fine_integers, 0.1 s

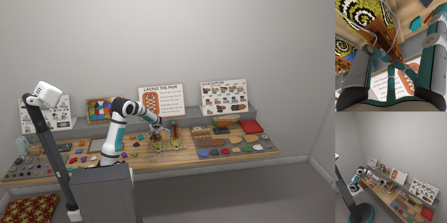R 598 -277 141, 62 7 -78, 77 14 62, 14, tips 0 -15 133, 110 -36 132, 9 12 133, -8 12 133, -113 -36 129. Base. Camera -833 -279 1203, 85 -6 -53, -10 -99 -5
59841,-27651,14134,16848,19809,6578,1399,0,-1541,13271,10952,-3571,13217,878,1186,13282,-850,1214,13266,-11257,-3646,12889,0,0,0

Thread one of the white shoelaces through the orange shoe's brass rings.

60363,-28045,13274,16084,19305,7259,1446,0,-1513,13293,11323,-3658,12844,894,1209,13302,-872,1235,13287,-11278,-3647,12868,-2,-1,-4
